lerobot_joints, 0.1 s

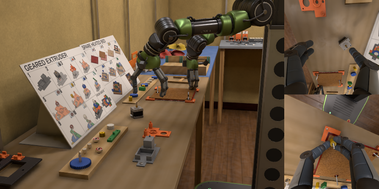R joints -46 -20 92 -34 -87 -64, 258 -111 26, -3 5 -100, -44 90 6, 5, tips 0 -10 145, 12 13 146, -12 11 146. L joints 28 -20 107 27 -56 135, 367 328 117, 0 0 -100, 99 -14 0, 94, tips 0 56 146, 12 -54 147, -12 -55 147. Torso joints 838. Base. Camera 80 1456 444, 26 -92 -28, -96 -26 -2
{"right_j1.pos": -46.4, "right_j2.pos": -19.9, "right_j3.pos": 92.0, "right_j4.pos": -33.9, "right_j5.pos": -87.2, "right_j6.pos": -63.7, "right_grip.pos": 4, "right_thumb_x.pos": 0.0, "right_thumb_y.pos": -10.5, "right_thumb_z.pos": 144.6, "right_index_x.pos": 11.5, "right_index_y.pos": 12.6, "right_index_z.pos": 145.8, "right_middle_x.pos": -11.5, "right_middle_y.pos": 10.7, "right_middle_z.pos": 145.8, "left_j1.pos": 28.5, "left_j2.pos": -20.1, "left_j3.pos": 107.4, "left_j4.pos": 27.3, "left_j5.pos": -56.4, "left_j6.pos": 134.8, "left_grip.pos": 74, "left_thumb_x.pos": 0.0, "left_thumb_y.pos": 56.1, "left_thumb_z.pos": 145.9, "left_index_x.pos": 11.5, "left_index_y.pos": -54.4, "left_index_z.pos": 146.9, "left_middle_x.pos": -11.5, "left_middle_y.pos": -54.8, "left_middle_z.pos": 146.8, "t1.pos": 837.8, "forward.pos": 0.0, "left.pos": 0.0, "turn_left.pos": 0.0}

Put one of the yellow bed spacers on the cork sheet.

{"right_j1.pos": -46.3, "right_j2.pos": -19.8, "right_j3.pos": 91.8, "right_j4.pos": -33.9, "right_j5.pos": -87.0, "right_j6.pos": -63.6, "right_grip.pos": 0, "right_thumb_x.pos": 0.0, "right_thumb_y.pos": -7.0, "right_thumb_z.pos": 143.2, "right_index_x.pos": 11.5, "right_index_y.pos": 7.1, "right_index_z.pos": 143.8, "right_middle_x.pos": -11.5, "right_middle_y.pos": 8.2, "right_middle_z.pos": 144.3, "left_j1.pos": 28.5, "left_j2.pos": -20.1, "left_j3.pos": 107.4, "left_j4.pos": 27.3, "left_j5.pos": -56.4, "left_j6.pos": 134.8, "left_grip.pos": 75, "left_thumb_x.pos": 0.0, "left_thumb_y.pos": 55.7, "left_thumb_z.pos": 145.8, "left_index_x.pos": 11.5, "left_index_y.pos": -54.8, "left_index_z.pos": 146.9, "left_middle_x.pos": -11.5, "left_middle_y.pos": -54.6, "left_middle_z.pos": 146.8, "t1.pos": 837.8, "forward.pos": -0.1, "left.pos": 0.0, "turn_left.pos": 0.0}
